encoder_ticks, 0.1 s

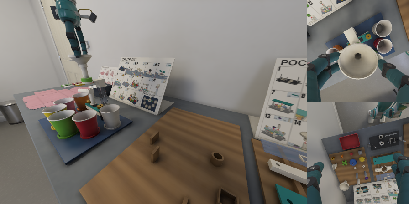R joints 99 103 -55 124 124 -106 -39, 284 -332 370, 0 0 -100, 0 100 0, 126, tips 0 -75 146, 12 74 147, -12 74 147. L joints 75 126 -70 104 -65 86 -113, 270 564 281, 1 -2 -100, -35 -94 2, 69, tips 0 45 145, 12 -40 146, -12 -40 146. Torso joints 482. Base. Head 46 24. Camera 172 66 271, 64 66 -41, 72 -70 0
3173,3224,1422,3463,3461,840,1605,126,0,-75,146,12,74,147,-12,74,147,2902,3487,1249,3233,1309,3031,758,69,0,45,145,12,-40,146,-12,-40,146,482,0,0,2048,2570,2321

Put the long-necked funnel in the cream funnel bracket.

3173,3224,1422,3463,3461,840,1605,126,0,-75,146,12,74,147,-12,74,147,2901,3487,1247,3236,1308,3027,758,54,0,33,145,12,-31,145,-12,-31,145,482,0,0,2048,2569,2321
